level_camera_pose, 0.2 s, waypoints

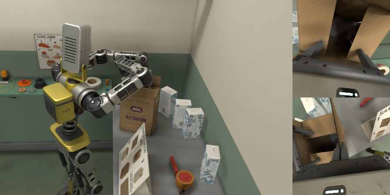R -9 1017 1584, 46 88 -5, -23 7 -97, 3. L 39 1062 1702, -1 100 -9, -98 1 20, 109. Base. Camera 1400, 4 56 83, 100 -7 0
R498754646546588495477507403003 L510766675499600491402501520109 B500500500

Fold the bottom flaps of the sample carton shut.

R498754646546589495478506403000 L510767675498599490402500520110
